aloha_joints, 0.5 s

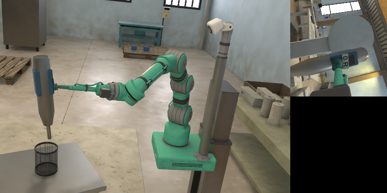R joints -55 12 22 71 -135 47 23, 666 572 1394, 92 36 14, -13 -6 99, 0. Torso joints 526. Camera 481 1622 1773, -12 -93 -35, -99 9 11
[-0.956, 0.209, 0.393, 1.234, -2.353, 0.824, 0.399, 0.00, 0.526]

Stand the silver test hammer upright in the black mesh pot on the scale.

[-0.973, 0.273, 0.373, 1.168, -2.348, 0.840, 0.373, 0.00, 0.527]
